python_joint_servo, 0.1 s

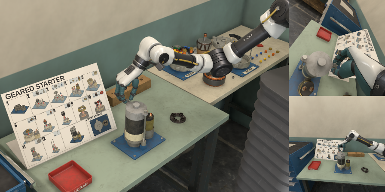R joints 24 28 89 28 -76 -1, 551 -403 205, 0 0 -100, 100 1 0, 15, tips 15 31 125, 23 62 125, 6 62 126, -10 40 66, -22 39 60. Torso joints 449. Base. Camera 1197 760 1107, -44 -71 -56, -86 50 5
arm.servo_j([0.424, 0.489, 1.551, 0.497, -1.329, -0.025])
arm.gripper.move(0.015)
arm.move_thumb(0.015, 0.031, 0.125)
arm.move_index(0.023, 0.062, 0.125)
arm.move_middle(0.006, 0.062, 0.126)
arm.move_ring(-0.010, 0.040, 0.066)
arm.move_little(-0.022, 0.039, 0.060)
torso.move(0.449)
base.move(0.000, 0.000, 0.000)

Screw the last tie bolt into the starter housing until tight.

arm.servo_j([0.425, 0.488, 1.551, 0.496, -1.330, -0.024])
arm.gripper.move(0.009)
arm.move_thumb(0.015, 0.037, 0.125)
arm.move_index(0.023, 0.057, 0.125)
arm.move_middle(0.006, 0.056, 0.126)
arm.move_ring(-0.010, 0.041, 0.066)
arm.move_little(-0.021, 0.039, 0.060)
